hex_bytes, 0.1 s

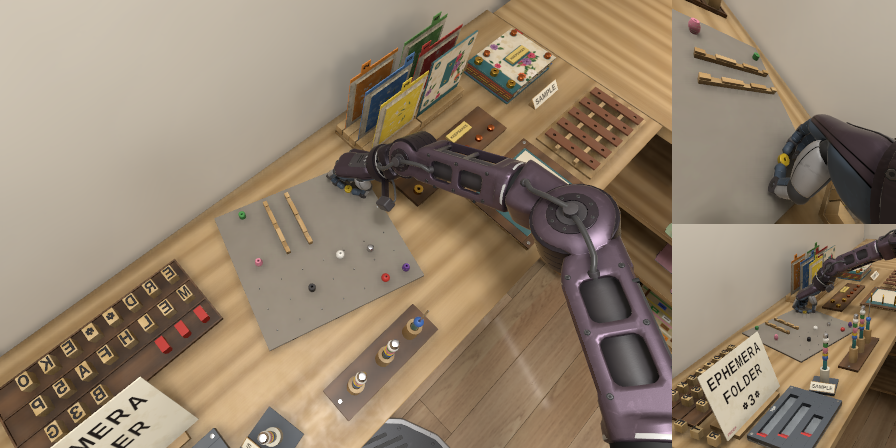R 44 734 426, -2 100 1, -89 -2 46, 7, tips 14 25 90, 15 53 91, 5 37 62, -8 34 56, -18 33 50. Camera 737, 3 90 43, 100 -3 0

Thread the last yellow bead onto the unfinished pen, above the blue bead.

800800800800800800E488008008008027F4800800800800800800800800800800
